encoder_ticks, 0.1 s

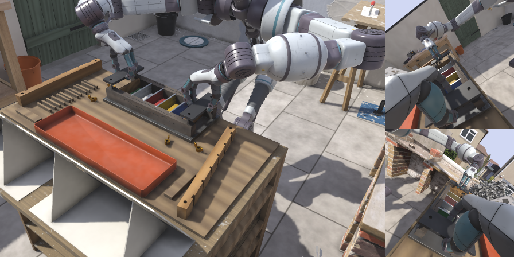R joints 114 55 -65 99 115 -76 -47, 719 -187 934, 0 8 -100, 1 100 8, 49, tips 21 23 153, 30 92 154, 6 93 154. L joints -40 124 79 100 131 -62 -55, 718 181 934, 1 -9 -100, -1 100 -9, 49, tips 21 -23 153, 30 -92 155, 6 -93 154. Torso joints 274. Base. Camera 1564 713 1571, -67 -44 -60, -58 81 4
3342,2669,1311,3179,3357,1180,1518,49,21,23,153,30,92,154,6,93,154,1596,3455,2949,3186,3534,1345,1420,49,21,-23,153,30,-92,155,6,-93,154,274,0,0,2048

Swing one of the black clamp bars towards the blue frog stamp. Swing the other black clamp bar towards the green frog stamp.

3348,2683,1311,3206,3330,1216,1595,34,23,43,149,30,78,151,6,86,152,1616,3444,2939,3212,3505,1384,1504,34,22,-43,150,30,-78,152,6,-85,153,274,0,0,2048
